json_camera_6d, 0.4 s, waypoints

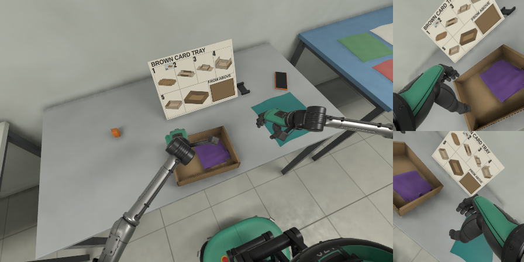R 284 -2 743, 4 51 86, -54 -71 45, 52, tips 15 14 124, 21 80 125, 4 80 125, -13 81 122, -27 83 109. L -48 66 711, 4 52 85, 26 82 -51, 82, tips 15 1 125, 21 -95 126, 4 -95 125, -12 -96 122, -28 -96 107. Base. Camera 1601, -4 -51 -86
{"right": {"position": [0.284, -0.002, 0.743], "rotation": [-0.838, 0.486, -0.249, -0.544, -0.709, 0.448], "gripper": 0.052, "thumb": [0.015, 0.014, 0.124], "index": [0.021, 0.080, 0.125], "middle": [0.004, 0.080, 0.125], "ring": [-0.013, 0.081, 0.122], "little": [-0.027, 0.083, 0.109]}, "left": {"position": [-0.048, 0.066, 0.711], "rotation": [0.965, -0.243, 0.104, 0.261, 0.820, -0.510], "gripper": 0.082, "thumb": [0.015, 0.001, 0.125], "index": [0.021, -0.095, 0.126], "middle": [0.004, -0.095, 0.125], "ring": [-0.012, -0.096, 0.122], "little": [-0.028, -0.096, 0.107]}, "base": [0.000, 0.000, 0.000]}

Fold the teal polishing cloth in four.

{"right": {"position": [0.284, -0.002, 0.743], "rotation": [-0.838, 0.485, -0.251, -0.545, -0.709, 0.448], "gripper": 0.052, "thumb": [0.015, 0.014, 0.124], "index": [0.021, 0.080, 0.125], "middle": [0.004, 0.081, 0.125], "ring": [-0.013, 0.081, 0.122], "little": [-0.027, 0.082, 0.109]}, "left": {"position": [-0.047, 0.065, 0.711], "rotation": [0.965, -0.242, 0.106, 0.261, 0.820, -0.510], "gripper": 0.082, "thumb": [0.015, 0.001, 0.125], "index": [0.021, -0.094, 0.126], "middle": [0.004, -0.096, 0.125], "ring": [-0.012, -0.096, 0.122], "little": [-0.028, -0.096, 0.106]}, "base": [0.004, -0.085, 0.002]}
